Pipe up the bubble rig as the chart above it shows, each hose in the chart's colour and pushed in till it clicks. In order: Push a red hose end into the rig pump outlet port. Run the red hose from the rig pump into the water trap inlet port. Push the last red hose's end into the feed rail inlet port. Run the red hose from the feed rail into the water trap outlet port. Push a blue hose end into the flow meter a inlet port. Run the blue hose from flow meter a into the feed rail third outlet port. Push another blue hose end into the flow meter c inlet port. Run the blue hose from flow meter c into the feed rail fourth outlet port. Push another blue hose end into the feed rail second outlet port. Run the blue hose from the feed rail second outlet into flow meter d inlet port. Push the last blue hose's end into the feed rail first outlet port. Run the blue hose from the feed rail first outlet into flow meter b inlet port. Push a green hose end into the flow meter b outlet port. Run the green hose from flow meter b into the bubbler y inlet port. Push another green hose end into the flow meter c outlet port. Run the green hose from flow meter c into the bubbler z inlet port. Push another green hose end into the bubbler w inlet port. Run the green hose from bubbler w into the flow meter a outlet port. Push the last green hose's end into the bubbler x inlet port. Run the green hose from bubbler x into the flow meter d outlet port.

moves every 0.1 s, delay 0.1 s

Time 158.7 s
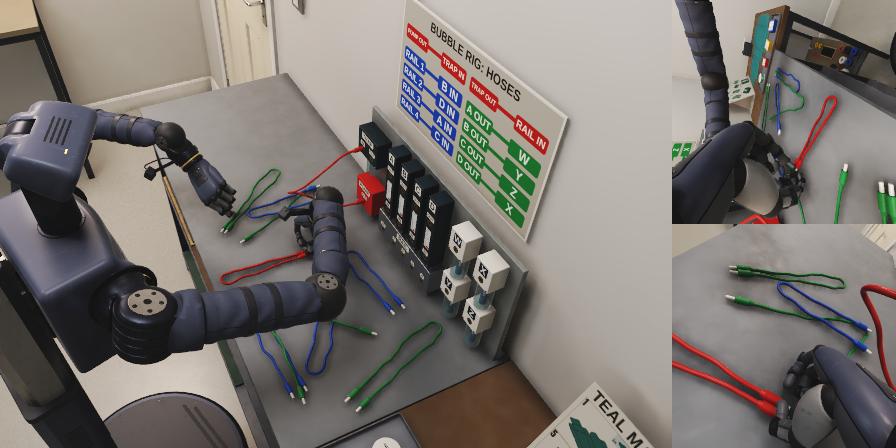C545 R481788509495596473460522589007t518531606i518563608m506544575r490540566l479539560e497727423 L436755515554582519466500594016t515475624i515431625m506457574r490460566l479461560e329719554

Rt500499502
hold
hold
Rt500500502
hold
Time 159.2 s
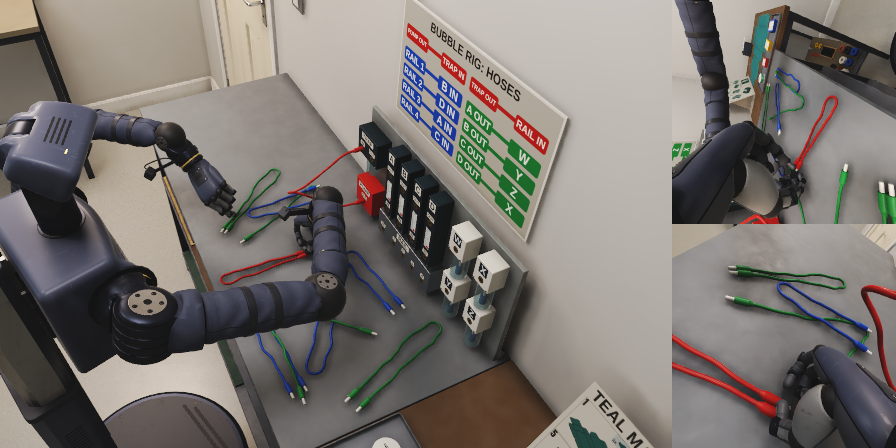C545 R481788509495596473460522589007t517531605i518563608m506544575r490540566l479539560e497728423 L436755515554582519466500594016t515475624i515431625m506457574r490460566l479461560e329719554

R499505500t500500502
R499505502
R500505499
R502505494t501498502
hold
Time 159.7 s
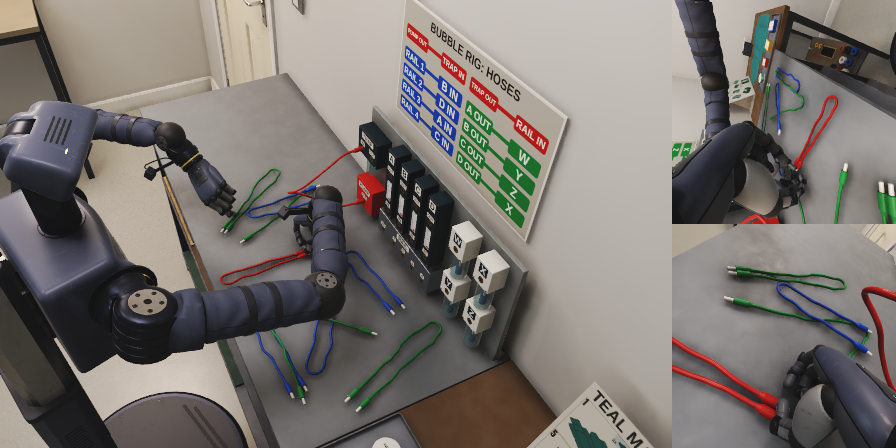C545 R481788510495596473460523589006t517533605i518563608m506544575r490540566l479539560e496728424 L436755515554582519466500594016t515475624i515431625m506457574r490460566l479461560e329719554

R501505498
R500504500t500496503
hold
R500504499
Rt500497503
Rt500494503i500503500
